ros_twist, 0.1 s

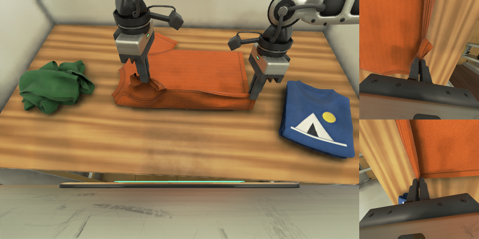R 380 -209 860, -29 1 -96, 96 -4 -29, 5. L 401 92 909, -18 0 -98, -97 14 18, 5. Base. Head 0 63. Camera 103 0 1243, 45 0 -89, 0 -100 0

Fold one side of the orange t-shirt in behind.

right_twist: {linear: {x: 0.039, y: 0.003, z: -0.013}, angular: {x: 0.00, y: 0.19, z: 0.00}}
right_gripper: {position: 0.006}
left_twist: {linear: {x: 0.116, y: -0.003, z: -0.033}, angular: {x: -0.10, y: 0.14, z: -0.61}}
left_gripper: {position: 0.007}
cmd_vel: {linear: {x: 0.000, y: 0.000}, angular: {z: 0.00}}
head: {pan: 0.00, tilt: 0.00}
